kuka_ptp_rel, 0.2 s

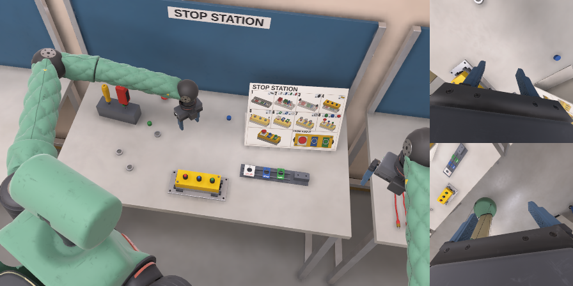R joints 128 75 -97 107 -71 116 -145, 605 -533 648, 0 0 -100, 0 -100 0, 110. L joints 86 49 -101 108 -98 77 -49, 738 223 170, 0 0 -100, 95 -33 0, 67. Torso joints 841. Base. Camera 1 -429 1525, 45 31 -84, 59 -80 2

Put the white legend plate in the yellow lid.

R: PTP_REL {A1 -0.02, A2 0.01, A3 0.00, A4 0.12, A5 0.01, A6 -0.05, A7 0.10}
L: PTP_REL {A1 -0.95, A2 -5.54, A3 -0.37, A4 -2.33, A5 -0.46, A6 -0.47, A7 10.91}
